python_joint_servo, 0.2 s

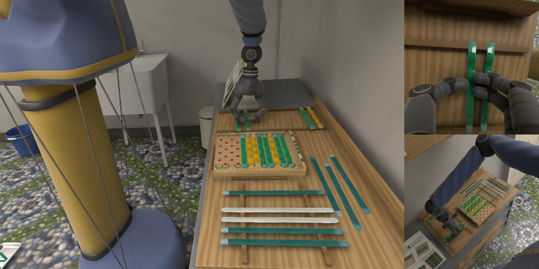R joints 88 -8 -119 91 -68 1 -6, 584 201 23, -5 -13 -99, -97 -24 8, 7, tips 0 -16 159, 15 13 161, -15 13 161. Torso joints 834. Base. Camera 797 -789 499, -34 82 -46, 94 34 -9
arm.servo_j([1.540, -0.133, -2.071, 1.592, -1.195, 0.024, -0.097])
arm.gripper.move(0.007)
arm.move_thumb(0.000, -0.016, 0.159)
arm.move_index(0.015, 0.013, 0.161)
arm.move_middle(-0.015, 0.013, 0.161)
torso.move(0.834)
base.move(0.000, 0.000, 0.000)

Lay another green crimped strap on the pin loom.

arm.servo_j([1.539, -0.133, -2.071, 1.592, -1.195, 0.024, -0.098])
arm.gripper.move(0.000)
arm.move_thumb(0.000, -0.012, 0.156)
arm.move_index(0.015, 0.010, 0.158)
arm.move_middle(-0.015, 0.009, 0.158)
